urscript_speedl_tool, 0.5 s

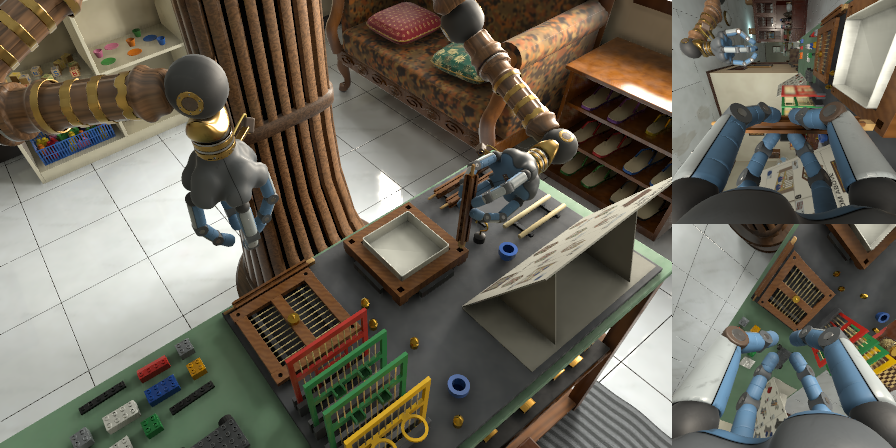R -207 632 582, 0 100 0, 51 0 -86, 30, tips 0 -25 179, 24 0 179, 0 25 179, -25 0 179. L 232 773 763, -81 0 -58, -41 71 58, 26, tips 0 23 178, 22 2 178, -2 -23 178, -23 -2 177. Base. Camera 973, -5 73 68, 100 7 0

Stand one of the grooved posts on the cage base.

speedl(in_tool([0.000, 0.000, 0.000, 0.00, 0.00, 0.00]), a=5) # right
rq_move(216) # right
set_thumb([0.000, 0.000, 0.000]) # right
set_index([0.000, 0.000, 0.000]) # right
set_middle([0.000, 0.000, 0.000]) # right
set_ring([0.000, 0.000, 0.000]) # right
speedl(in_tool([-0.008, 0.006, 0.001, 0.01, 0.01, -0.01]), a=5) # left
rq_move(241) # left
set_thumb([0.000, 0.000, 0.000]) # left
set_index([0.000, 0.000, 0.000]) # left
set_middle([0.000, 0.000, 0.000]) # left
set_ring([0.000, 0.000, 0.000]) # left
set_base([0.000, 0.000, 0.000])
